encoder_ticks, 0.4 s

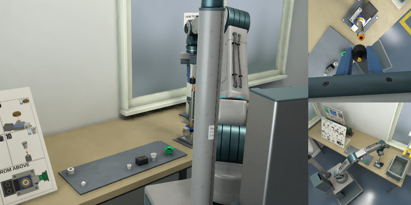R joints 31 30 27 75 -14 79 -161, 604 -135 296, 0 0 -100, -40 -92 0, 24. Torso joints 499. Base. Camera -665 463 610, 91 -30 -29, -31 -95 1
2403,2391,2359,2899,1891,2942,217,24,499,0,0,2048

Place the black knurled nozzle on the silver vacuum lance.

2413,2421,2370,2877,1879,2933,147,1,499,0,0,2048
